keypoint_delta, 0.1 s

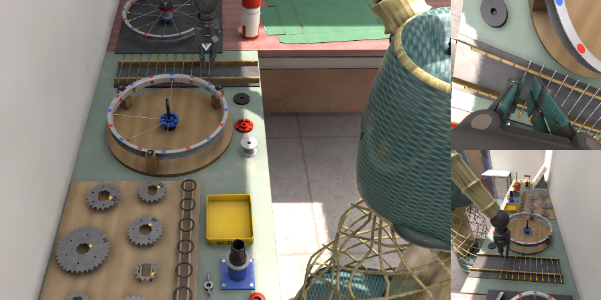R -63 1037 1453, -1 100 0, -100 0 -10, 17. Base. Camera 1130, 0 72 70, 100 0 0

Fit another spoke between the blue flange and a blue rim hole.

R503528509501501497501501503 B500500500
